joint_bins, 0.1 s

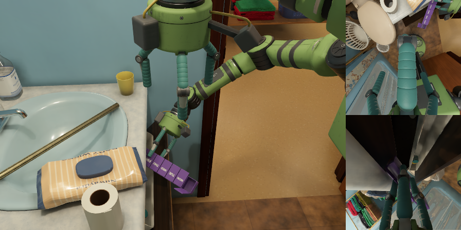R joints 40 65 -72 73 -24 32 169, 536 -328 733, 57 61 -55, -36 -42 -84, 35. L joints 137 -6 -119 51 -35 99 -132, 476 -32 1176, 0 0 -100, 0 -100 0, 102. Torso joints 670. Camera 506 348 1439, -4 -78 -62, -100 6 -1

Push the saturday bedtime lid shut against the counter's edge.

116 136 135 138 138 124 118 0 128 128 128 129 128 128 128 255 128
